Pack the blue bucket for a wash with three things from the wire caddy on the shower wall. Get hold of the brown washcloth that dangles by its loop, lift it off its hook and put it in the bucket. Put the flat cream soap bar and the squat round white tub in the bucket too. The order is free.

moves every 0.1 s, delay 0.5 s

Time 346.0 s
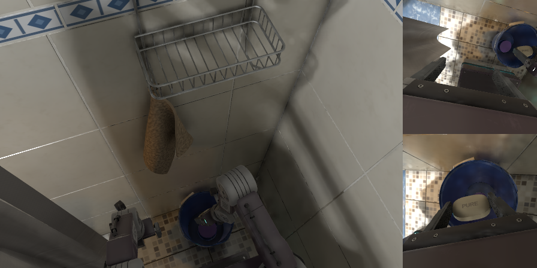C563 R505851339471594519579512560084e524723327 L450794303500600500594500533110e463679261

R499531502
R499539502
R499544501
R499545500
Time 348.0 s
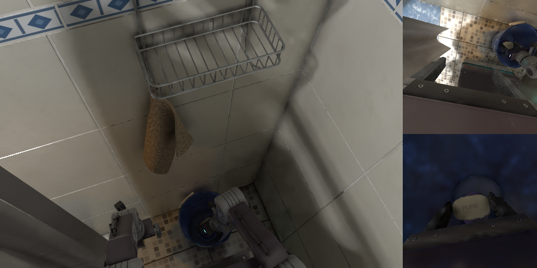C563 R504898340470593519577512562084e525771327 L450794303500600500594500533110e463679261

R500499500500500500513
hold
hold
hold
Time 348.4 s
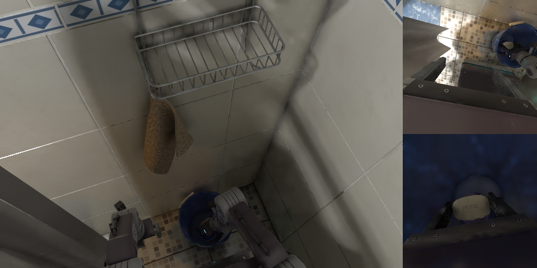C563 R504898340470593519577512562084e525771327 L450794303500600500594500533110e463680261

R500496500
R500487500499501501500
R499476500
R499466500499502501500
R500458500
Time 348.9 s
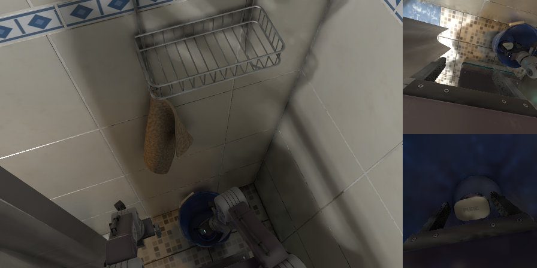C563 R504898340470593519577512562097e525771327 L450794303500600500594500533110e463680261

R500453500499502500500
R500452500
R500457499
R500465499
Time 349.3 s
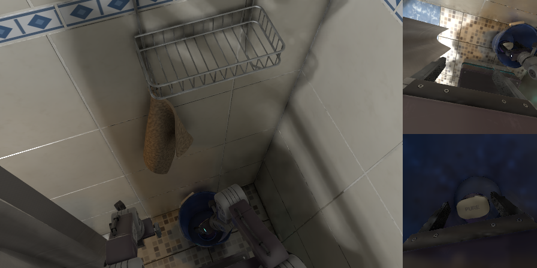C563 R504893340469593519578513562097e524766329 L450794303500600500594500533110e463680261

R500474500500500499500
R500483500
R500492500
hold
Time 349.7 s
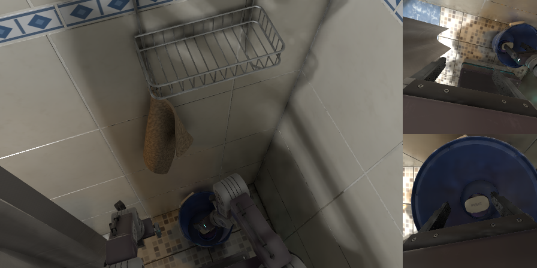C563 R504874340470593519579514559097e523747331 L450794303500600500594500533110e463680261

hold
R497488499499501501500
R492476498499501502497
R488464497499501502500
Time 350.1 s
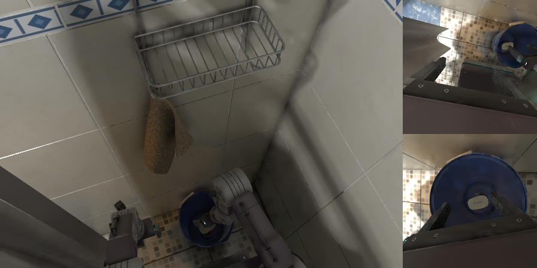C563 R504862340471594519579513559097e523735330 L450794303500600500594500533110e463680261

R486456496498501502500
R485450496499501502500
R485447496500501501496
R486446496500502500500
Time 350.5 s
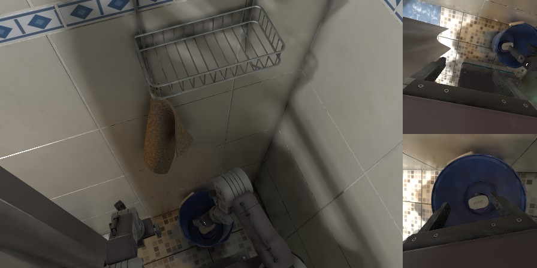C563 R504860340470594519580514559097e523733329 L450794303500600500594500533110e463680261

R487446496501503498500
R488446496503504497500
R490446497504504496496
R491447496505504496500
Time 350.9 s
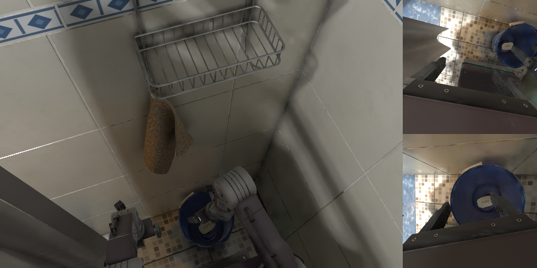C563 R498842339468593518580517557094e523715322 L450794303500600500594500533110e463680261

R492448496506504495500
R493447496507505496500
R493445497508505497497
R494444497509505497500
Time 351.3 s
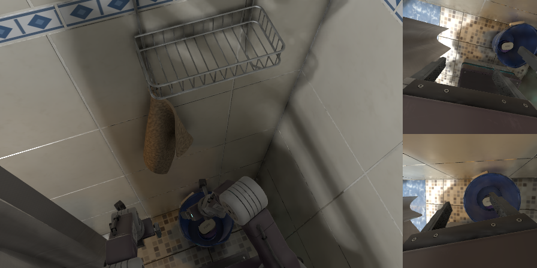C563 R492819338471593522583513554090e526695307 L450794303500600500594500533110e463680261

R494444498510504498500
R495443500512503500500
R496442501513503501496
R496441502514503503500
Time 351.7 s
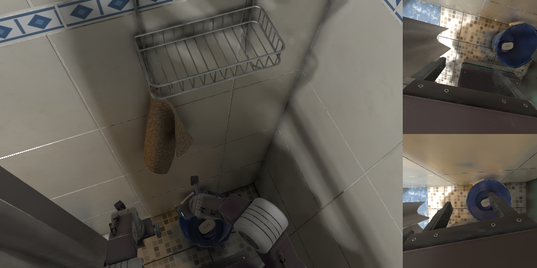C563 R489796336478592531587504549086e533683289 L450794303500600500594500533110e463680261

R495442502515503504497
R495441503515502504500
R495440504516502505500
R495440505516501506500
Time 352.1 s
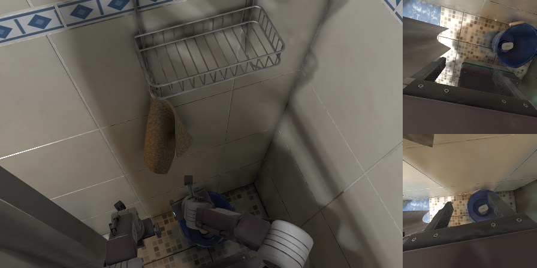C563 R487773335483587546590495544083e543677277 L450794303500600500594500533110e463680261

R495440505516501507496
R495440505516500508500
R494440505515500508500
R493440506515499508500
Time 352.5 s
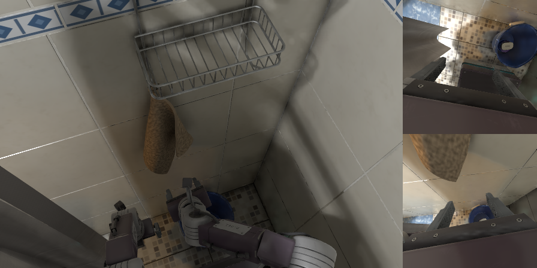C563 R485751335481576562591491540076e553675270 L450794303500600500594500533110e463680261

R492440506515499509496
R492439506516498509500
R493439506516498509500
R495439504515497509500
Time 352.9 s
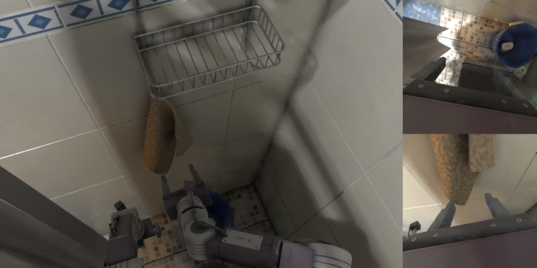C563 R483723337475556579593491536072e561675267 L450794303500600500594500533110e463680261

R496439503515496509497
R499443501514496509500
R502450499513496508500
R503461498510497506500
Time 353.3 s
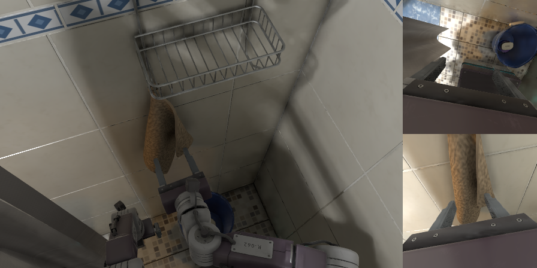C563 R480698340468535588593495536068e564675267 L450794303500600500594500533110e463680261

R503473498507498504500
R502485499504499502500
hold
hold
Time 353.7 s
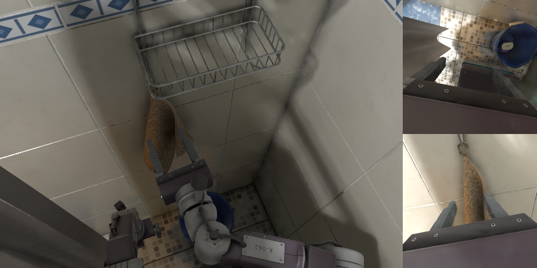C563 R478673341460512591592499540065e567676266 L450794303500600500594500533110e463680261

hold
R498500511500500500497
R496500522500500500495
R494500527
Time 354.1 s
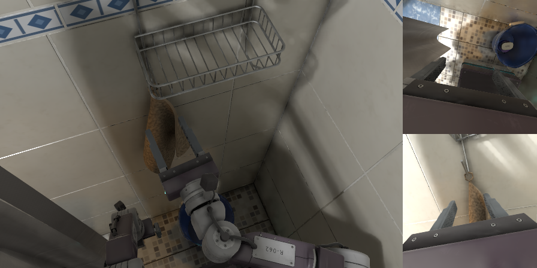C563 R480661340457500590590500543065e569676266 L450794303500600500594500533110e463680261

R493499528
R492499526
R492499523
R492499518501500500500
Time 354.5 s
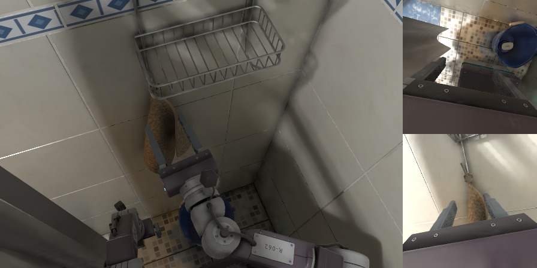C563 R479661344457500590590500543060e568676266 L450794303500600500594500533110e463680261

R493499515
R496500509
hold
R501499499
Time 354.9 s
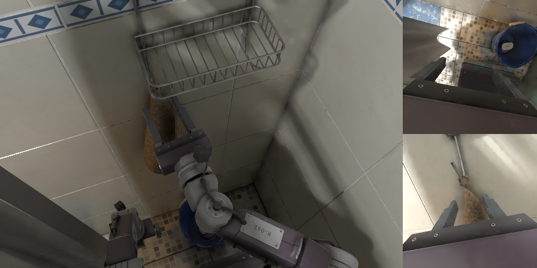C563 R476661355457500590590500543060e562675267 L450794303500600500594500533110e463679261

R501499499500500500493
hold
hold
hold
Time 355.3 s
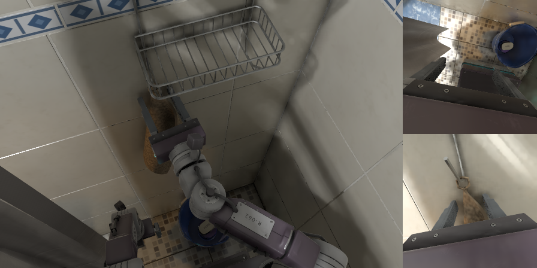C563 R473661360457500590590500543060e557675269 L450794303500600500594500533110e463679261

R501499499500500500493
hold
R500499500500500500493
R500500500
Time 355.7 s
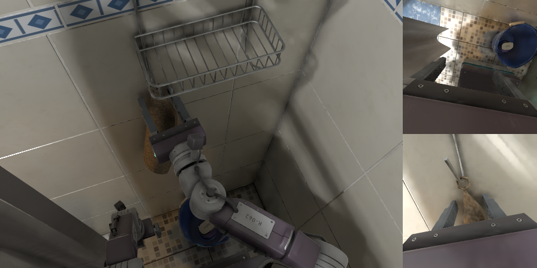C563 R473661360457500590590500543052e557675269 L450794303500600500594500533110e463680261

R500500500500500500493
hold
R501499499500500500493
hold
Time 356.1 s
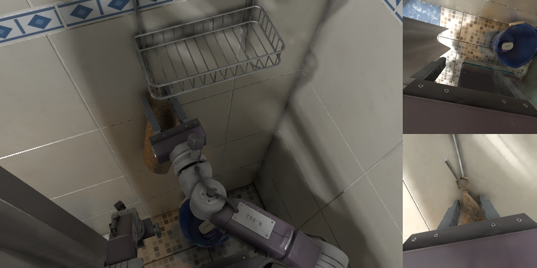C563 R473661360457500590590500543038e557675269 L450794303500600500594500533110e463680261

R501499500500500500493
R500500500
R500500500500500500493
hold
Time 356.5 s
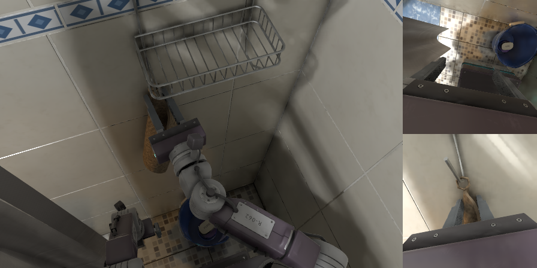C563 R473661360457500590590500543024e557675269 L450794303500600500594500533110e463680261

R501499500500500500496
hold
R500499499500500500497
hold
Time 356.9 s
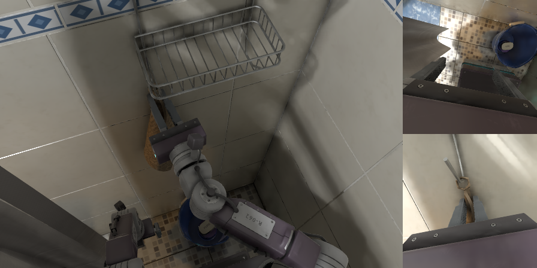C563 R473661360457500590590500543010e557675269 L450794303500600500594500533110e463680261

hold
hold
hold
hold
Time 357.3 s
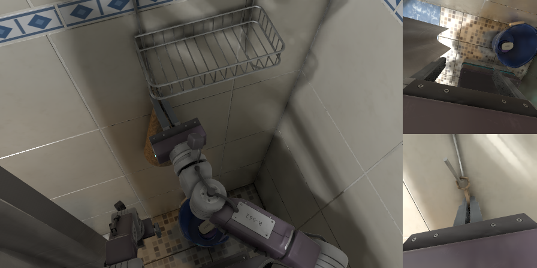C563 R473661360457500590590500543003e557675269 L450794303500600500594500533110e463680261

hold
hold
hold
hold
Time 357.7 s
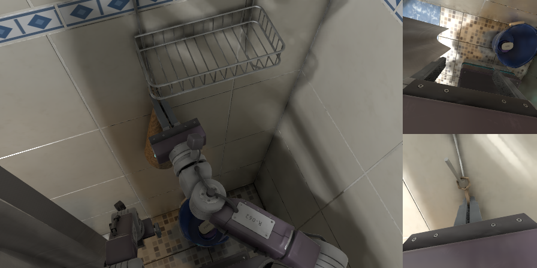C563 R473661360457500590590500543003e557675269 L450794303500600500594500533110e463680261

hold
hold
hold
hold
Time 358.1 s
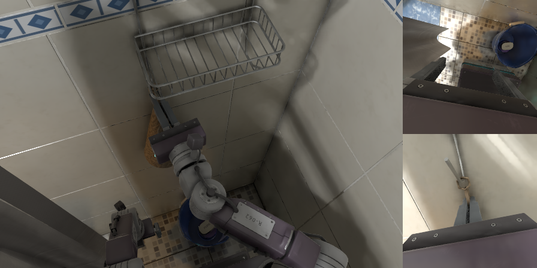C563 R473661360457500590590500543003e557675269 L450794303500600500594500533110e463680261

hold
hold
hold
hold
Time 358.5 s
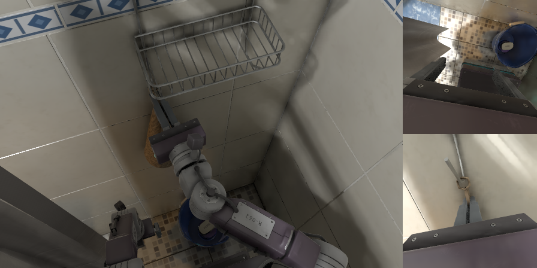C563 R473661360457500590590500543003e557675269 L450794303500600500594500533110e463680261

hold
R504494491
R508488481
R510484474
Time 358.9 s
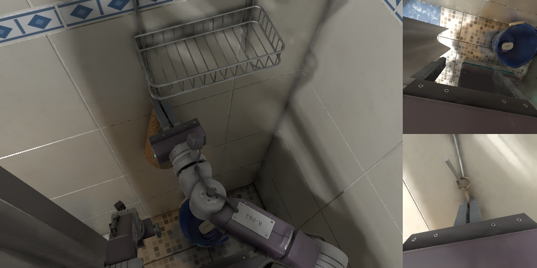C563 R473661360457500590590500543003e557675269 L450794303500600500594500533110e463680261

R510481473
R510479474
R510478475
R509476476
